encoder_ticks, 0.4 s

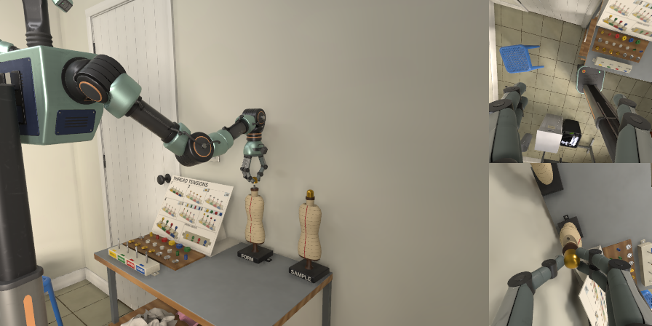R joints 41 22 70 17 -111 -160, 591 -407 324, 0 0 -100, -89 46 0, 15, tips 0 -16 145, 12 16 146, -12 16 146. L joints 13 121 139 -60 77 -48, 315 326 548, 0 0 -100, 0 -100 0, 126, tips 0 75 145, 12 -74 147, -12 -74 147. Torso joints 926. Base. Camera -498 -995 591, 85 50 -16, 50 -87 -2
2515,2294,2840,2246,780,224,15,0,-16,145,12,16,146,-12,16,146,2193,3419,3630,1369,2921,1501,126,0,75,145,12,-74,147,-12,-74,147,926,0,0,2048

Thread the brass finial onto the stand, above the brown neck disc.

2516,2290,2831,2241,787,189,1,0,-8,142,12,8,144,-12,9,144,2194,3417,3630,1368,2923,1502,126,0,75,145,12,-74,147,-12,-74,147,926,0,0,2048
